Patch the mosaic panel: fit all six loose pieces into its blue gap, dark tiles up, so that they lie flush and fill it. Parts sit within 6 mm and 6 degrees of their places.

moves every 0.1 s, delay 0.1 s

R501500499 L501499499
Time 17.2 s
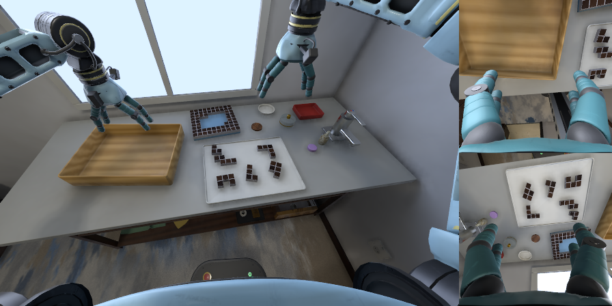C551 R536558351500600500400500495112t519434631i519566631m481566631r481434631e579516289 L418578339500600500600500505112t519566631i519434631m481434631r481566631e385535270

B500501497
B500503490
B501507481
R500499498 B502511471
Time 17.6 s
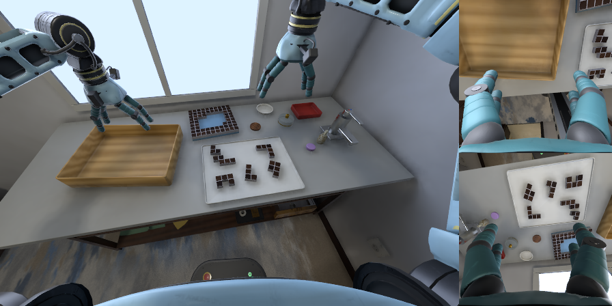C551 R536558352500600500400500495112t519434631i519566631m481566631r481434631e579516290 L418578339500600500600500505112t519566631i519434631m481434631r481566631e385535270

L499500499 B503514461
B503516453
B503519445
B504522438
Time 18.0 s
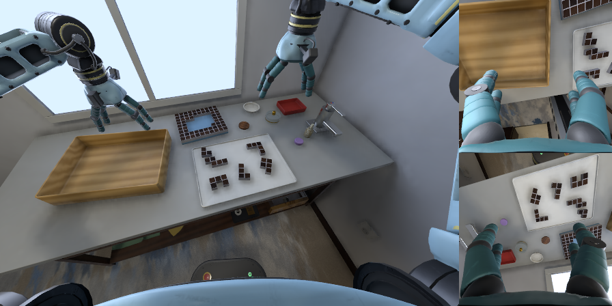C551 R536558351500600500400500495112t519434631i519566631m481566631r481434631e578516291 L418578339500600500600500505112t519566631i519434631m481434631r481566631e385535268

L501499498 B505524431
B506526427
B506527423
B506528420
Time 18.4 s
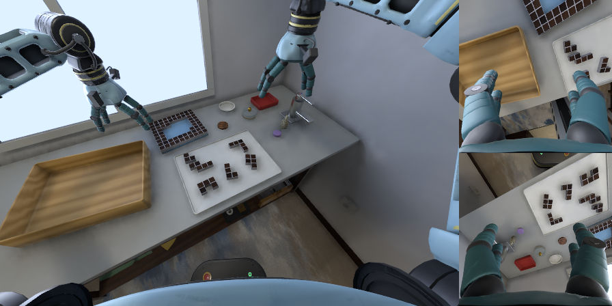C551 R536558351500600500400500495112t519434631i519566631m481566631r481434631e578516291 L418578339500600500600500505112t519566631i519434631m481434631r481566631e385535267

B506528418
B506529418
B506528419
B506527421
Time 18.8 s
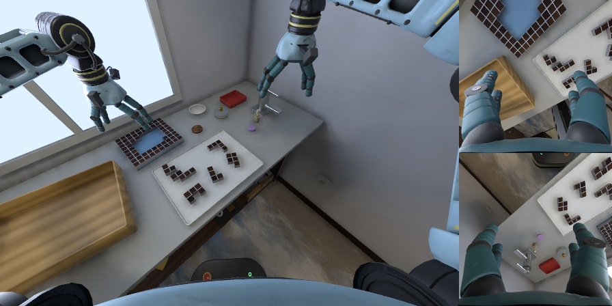C551 R536558351500600500400500495112t519434631i519566631m481566631r481434631e578516291 L418578339500600500600500505112t519566631i519434631m481434631r481566631e385535267

B505526425
B505525429
B505523434
B504521441
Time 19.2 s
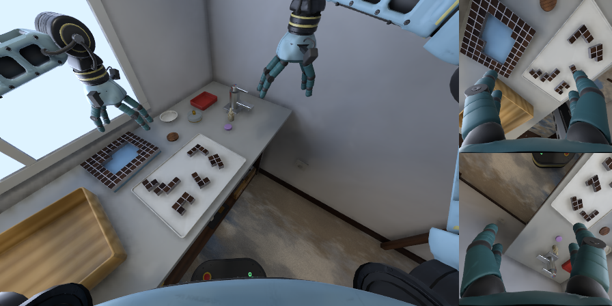C551 R536557351500600500400500495112t519434631i519566631m481566631r481434631e579516289 L418578339500600500600500505112t519566631i519434631m481434631r481566631e385535271

B503518449
B503515457
B502512465
B501509474
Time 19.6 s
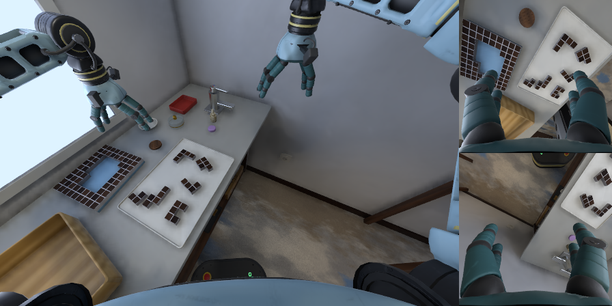C551 R536557351500600500400500495112t519434631i519566631m481566631r481434631e579516290 L418578339500600500600500505112t519566631i519434631m481434631r481566631e385535269

B501505485
B501502494
hold
hold
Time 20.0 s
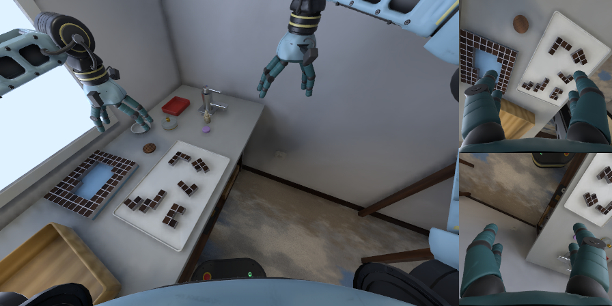C551 R536557351500600500400500495112t519434631i519566631m481566631r481434631e579516289 L418578339500600500600500505112t519566631i519434631m481434631r481566631e385535270

hold
L501499499500501500500t500499500i500501500m500501500r500499500
L506499502500509500500t500488500i500512500m500512500r500488500
L512499505500519500500
L520500509500531500500t500489500i500511500m500511500r500489500
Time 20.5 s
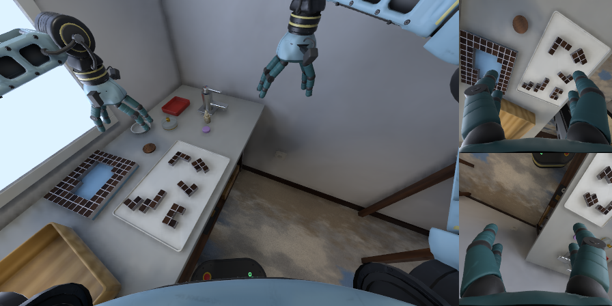C551 R536557351500600500400500495112t519434631i519566631m481566631r481434631e579516289 L418578339500600500600500503110t519563631i519437631m481437631r481564631e385535271

L526500512500540500500t500489500i500511500m500511500r500489500
L530500514501546500500t500489500i500511500m500511500r500489500
L531501515501548500500t500489500i500511500m500511500r500489500
L531511515501548500500t500489500i500511500m500511500r500489500
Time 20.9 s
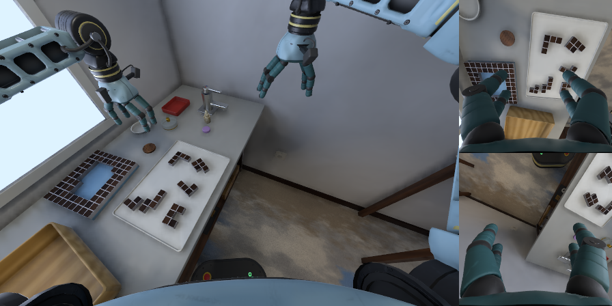C551 R536558351500600500400500495112t519434631i519566631m481566631r481434631e579516289 L425578343500600499593500463080t519547631i519451632m481451632r481549632e390535276

L530526514500548500500t500489500i500511500m500511500r500489500
L527545512500543500500t500496500i500511500m500511500r500489500e516515516
L523561510500536500500t500495500i500504500m500504500r500496500
L517571508501528500500t500499500
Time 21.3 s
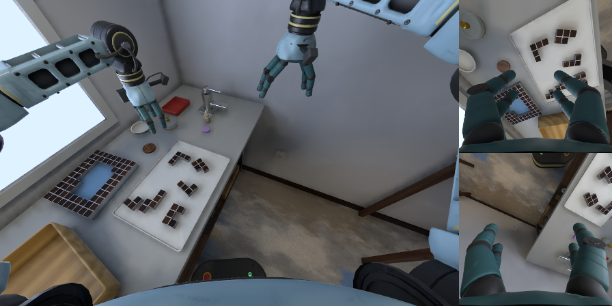C551 R536558351500600500400500495112t519434631i519566631m481566631r481434631e579516289 L436588349499600499556500417055t519536631i519465632m481465632r481535632e397539284

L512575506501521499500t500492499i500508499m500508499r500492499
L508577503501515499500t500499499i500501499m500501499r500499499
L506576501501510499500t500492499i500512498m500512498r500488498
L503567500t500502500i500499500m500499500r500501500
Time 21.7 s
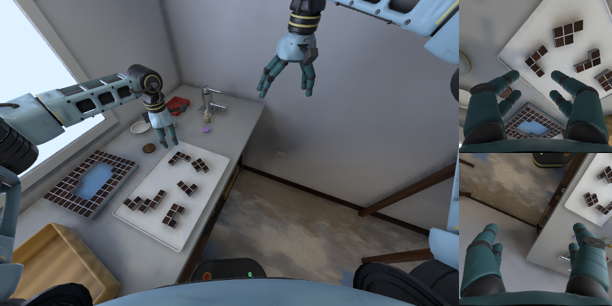C551 R536557351500600500400500495112t519434631i519566631m481566631r481434631e579516289 L440609351500600499536500407046t519530631i519469631m481469631r481531631e400547286

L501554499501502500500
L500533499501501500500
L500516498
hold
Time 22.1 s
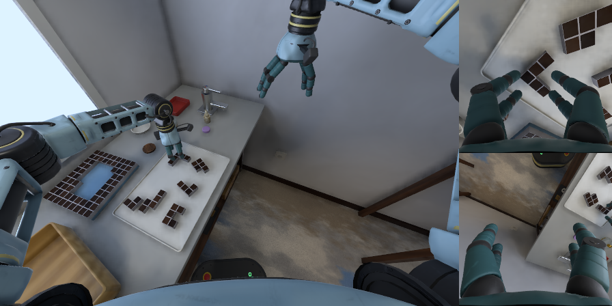C551 R536557351500600500400500495112t519434631i519566631m481566631r481434631e579516289 L441629351500600500531500405047t519532631i519469631m481469631r481531631e402555288

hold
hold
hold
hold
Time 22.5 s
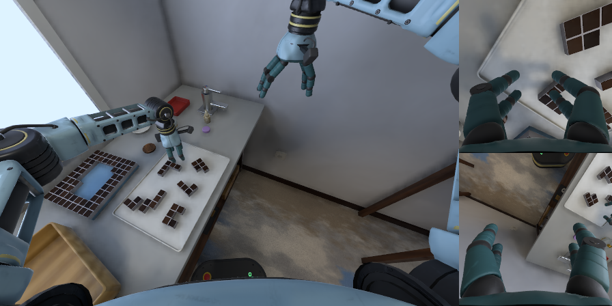C551 R536557351500600500400500495112t519434631i519566631m481566631r481434631e579516289 L441630351500600500531500405048t519532631i519468631m481468631r481532631e402556288

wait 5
L500499498
hold
hold
L496493491500499500500
L490489481500498500500
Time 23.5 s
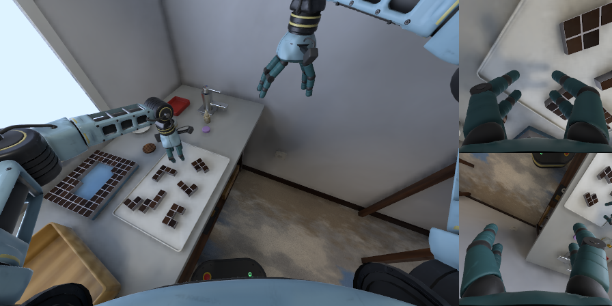C551 R536557351500600500400500495112t519434631i519566631m481566631r481434631e579516289 L441630351500600500531500405048t519532631i519468631m481468631r481532631e402556287

L478489464500495500500
L470494450500493500500e457490465
L470503450500493500500
L477509460499495500500
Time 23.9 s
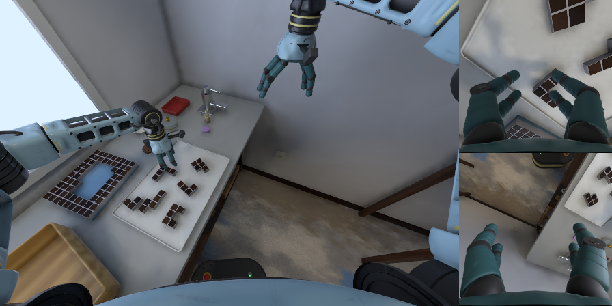C551 R536557351500600500400500495112t519434631i519566631m481566631r481434631e579516289 L434627340500600501536501407048t519532631i519468631m481468631r481532631e392553280

L487510476
hold
hold
hold
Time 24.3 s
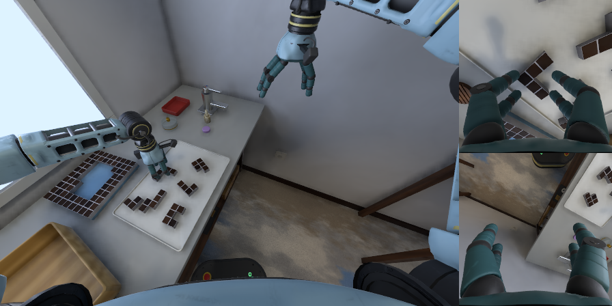C551 R536557351500600500400500495112t519434631i519566631m481566631r481434631e579516289 L429630332500600500539500408048t519532631i519468631m481468631r481532631e385553273

hold
L500505499500501500500
L500511499500502500500
L500515499
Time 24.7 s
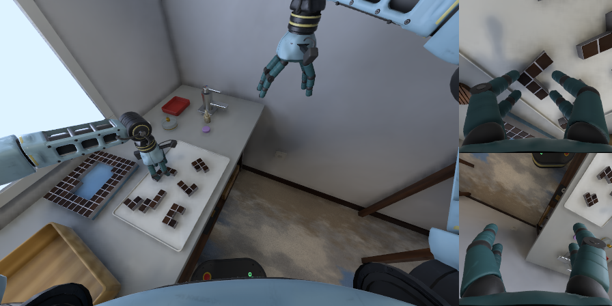C551 R536557351500600500400500495112t519434631i519566631m481566631r481434631e579516289 L429631332500600500539500408048t519532631i519468631m481468631r481532631e385553273

L501514499
L501509499501501500500
hold
hold
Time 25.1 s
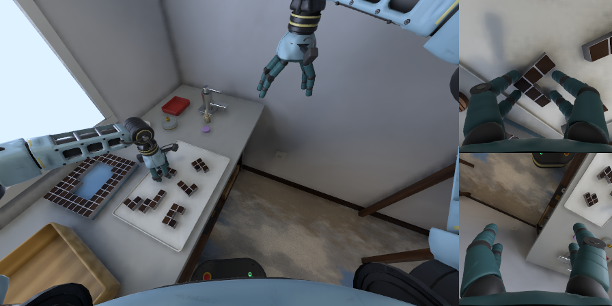C551 R536557351500600500400500495112t519434631i519566631m481566631r481434631e579516289 L429635332500600500537500407048t519532631i519468631m481468631r481532631e385555274

hold
Lt500494500i500506500m500506500r500494500
Lt500499500i500502500m500502500r500498500
Lt500495500i500509499m500509499r500491499
Lt500495500i500505500m500505500r500495500
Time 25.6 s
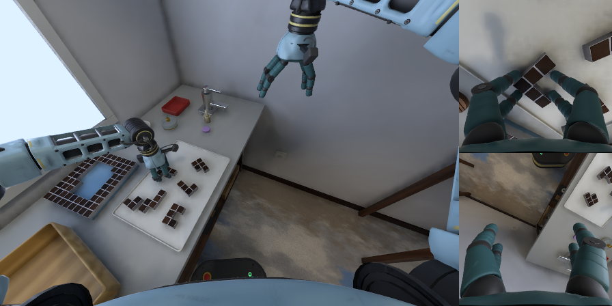C551 R536557351500600500400500495112t519434631i519566631m481566631r481434631e579516289 L429635332500600500537500407043t519529631i519471631m481471631r481529631e385555274

Lt500495500i500505500m500505500r500495500
Lt500501500i500499500m500504500r500499500
Lt500497499i500507498m500507498r500493498
Lt500491498i500515496m500514496r500486496
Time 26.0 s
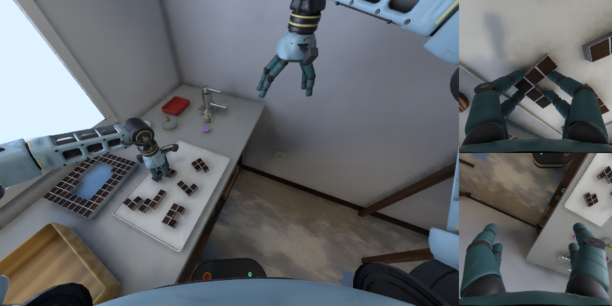C551 R536557351500600500400500495112t519434631i519566631m481566631r481434631e579516289 L429635332500600500537500407037t519526631i519474631m481475631r481526631e385555274

L500497499t500486496i500521493m500519493r500480493
L499483498500498500500i500519494m500518494r500481494
L496469497500493500500
L487464494500479500500t500489497
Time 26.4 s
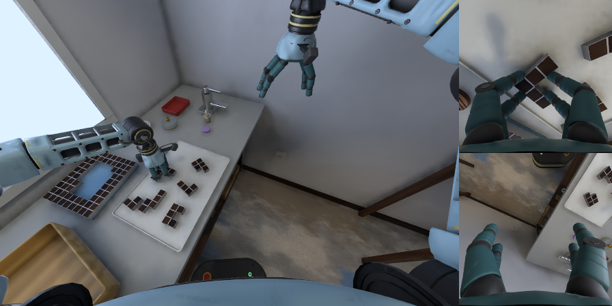C551 R536557351500600500400500495112t519434631i519566631m481566631r481434631e579516289 L429631331500600500539501408032t518524630i519476630m481477630r481523630e384553273

L477468490500464500500
L469480487500453500500
L466489487500449500500
L465496486500447499500e485499477
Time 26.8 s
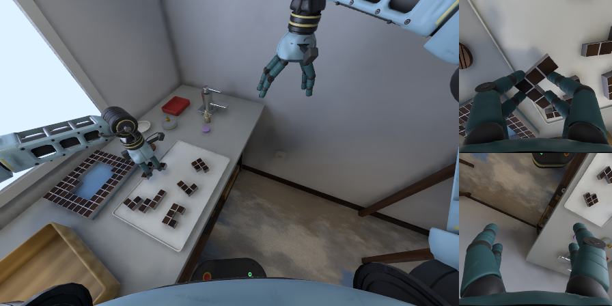C551 R536557351500600500400500495112t519434631i519566631m481566631r481434631e579516289 L421623329500600501571501430032t518524630i519477630m481477630r481523630e380551267

L465499486499447500500e487498477
L465500486499447500500e488499477
L465499486500447500500e490501478
L465499486500447500500e490501477
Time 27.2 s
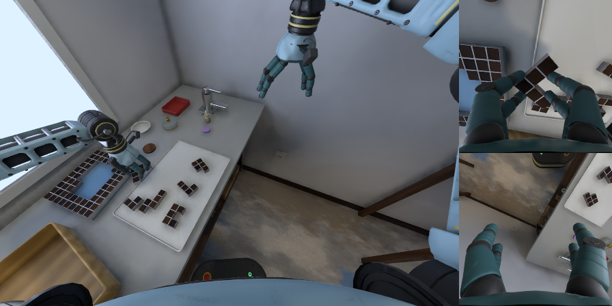C551 R536558351500600500400500495112t519434631i519566631m481566631r481434631e579516289 L408623324500600500600500490032t518524630i519477630m481477630r481523630e375551257

L466499486500447500500e491501478
L466499486500447500500e493501479
L466499486500447500500e493501479
L466499486500446500500
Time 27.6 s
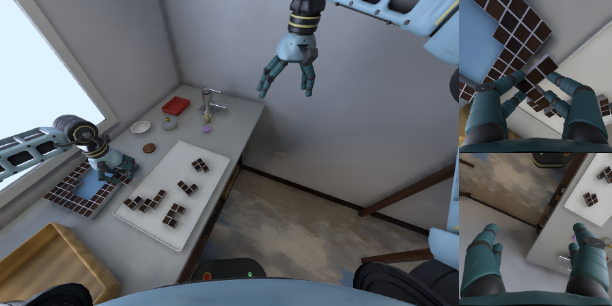C551 R536558351500600500400500495112t519434631i519566631m481566631r481434631e579516289 L398623321501600501591499542032t518524630i519477630m481477630r481523630e372551251

L465499486500446500500
L466499486499447501500
L466499486499447501500
L466499487500447500500
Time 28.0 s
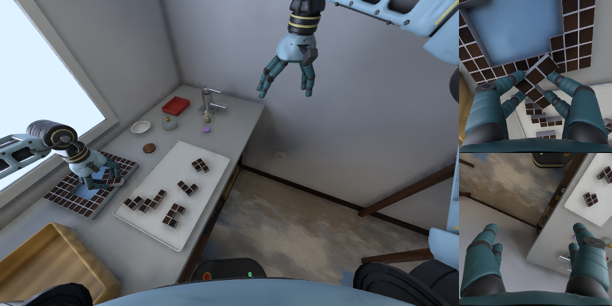C551 R536558351500600500400500495112t519434631i519566631m481566631r481434631e579516289 L386623316501600500549499587032t518524630i519477630m481477630r481523630e370552243

L465499486500447500500
L466499486500447500500
L467501487500449500500
L473508489500458500500
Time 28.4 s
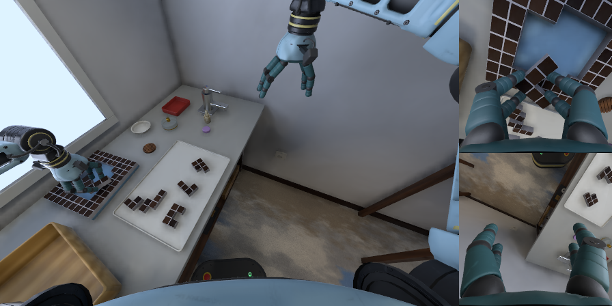C551 R536558352500600500400500495112t519434631i519566631m481566631r481434631e579516289 L373624312501600501483499599032t518524630i519477630m481477630r481523630e369552236

L481514492500469501500
L490513495500482501500
L496507497
hold
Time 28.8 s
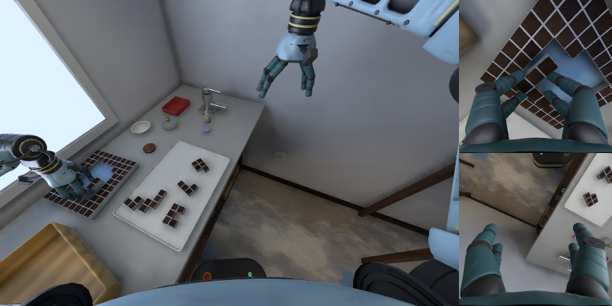C551 R536558352500600500400500495112t519434631i519566631m481566631r481434631e579516289 L368628310500600501457499590032t518524630i519477630m481477630r481523630e369553235

L501499498500500500500
L501499499
hold
hold
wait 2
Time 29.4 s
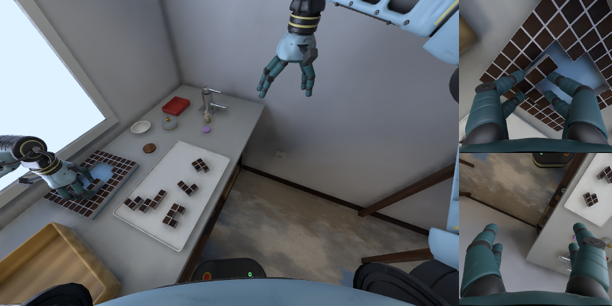C551 R536558352500600500400500495112t519434631i519566631m481566631r481434631e579516289 L368628310500600501457500590032t518524630i519477630m481477630r481523630e369553235

L502498499
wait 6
Lt501490497i499518494m499518494r499482494
hold
Li499518494m499518494r499482494
L501500499499498500500i499518494m499518494r499482494
L501501499499497501500i499518494m499518494r499482494
L501504499i499518494m499518494r499482494
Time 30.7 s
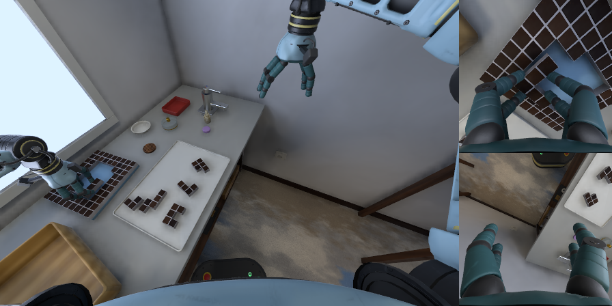C551 R536558352500600500400500495112t519434631i519566631m481566631r481434631e579516289 L368628310500600500456500590032t518524630i519477630m481477630r481523630e369553235

L501506499i499518494m499518494r499482494
L502505498500499500500i499518494m499518494r499482494
L502503497i499518494m499518494r499482494
L502501496i499518494m499518494r499482494
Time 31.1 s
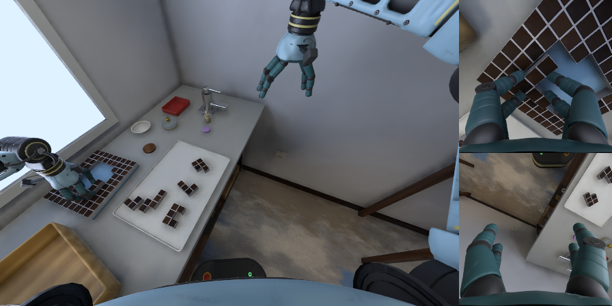C551 R536558352500600500400500495112t519434631i519566631m481566631r481434631e579516289 L368630310500600500454500589032t518524630i519477630m481477630r481523630e369553236

Li499518494m499518494r499482494
Li499518494m499518494r499482494
Li499518494m499518494r499482494
Li499518494m499518494r499482494
Li499518494m499518494r499482494
Lt500494499i499510497m499510497r499490497
Lt500499500i500501500m500501500r500499500
